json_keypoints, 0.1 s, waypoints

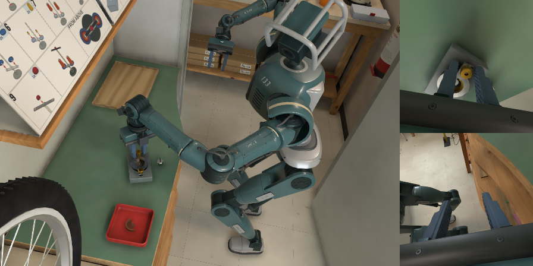R 291 -197 91, 9 81 -57, 99 -10 1, 50. L 530 302 48, -1 1 -100, -80 -60 0, 27. Base. Camera 360 1105 1009, -2 -70 -72, -99 -8 11
{"right": {"points": [280.3, -294.8, 160.1, 256.5, -193.5, 90.8, 325.9, -200.7, 91.6]}, "left": {"points": [530.7, 301.3, 168.0, 511.3, 287.9, 48.1, 548.6, 316.3, 48.0]}, "base": [0.0, 0.0, 0.000]}

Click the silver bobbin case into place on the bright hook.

{"right": {"points": [281.0, -294.3, 158.3, 257.3, -192.3, 90.1, 326.7, -199.7, 90.6]}, "left": {"points": [530.6, 301.3, 170.0, 511.3, 287.9, 50.0, 548.6, 316.3, 50.0]}, "base": [-0.1, -0.1, 0.000]}
